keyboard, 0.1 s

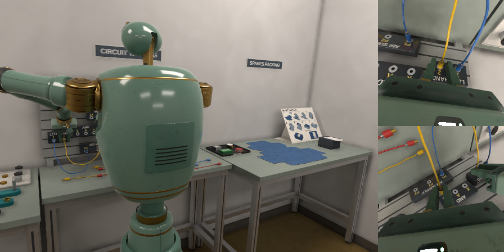R -460 333 1322, -55 78 28, -79 -39 -48, 12. L -626 362 1292, -25 86 44, -89 -2 -46, 26. Base. Camera 523, 1 20 98, 100 -5 0

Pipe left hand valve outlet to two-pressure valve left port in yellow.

R> a6 f1 s3 x12 L> d2 r10 s10
